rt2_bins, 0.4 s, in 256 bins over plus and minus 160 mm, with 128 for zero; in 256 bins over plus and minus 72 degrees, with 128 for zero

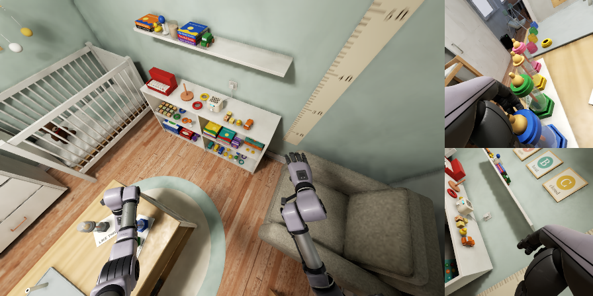R 408 -369 1163, 42 -38 -82, 89 2 45, 96, tips 15 -12 123, 26 105 124, 5 106 125, -16 106 122, -40 102 103. L 342 455 924, 0 -1 -100, 99 -12 0, 50, tips 15 -14 124, 24 -80 126, 5 -79 126, -11 -40 64, -27 -38 58. Base. Camera 224 -12 1800, 48 -9 -87, -19 -98 0

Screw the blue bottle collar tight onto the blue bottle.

0 128 128 128 128 128 128 0 128 128 128 128 128 128 128 128 128 128 128 128 128 128 128 128 128 127 128 127 64 132 128 128 128 128 128 128 128 128 128 128 127 127 128 128 127 128 128 128
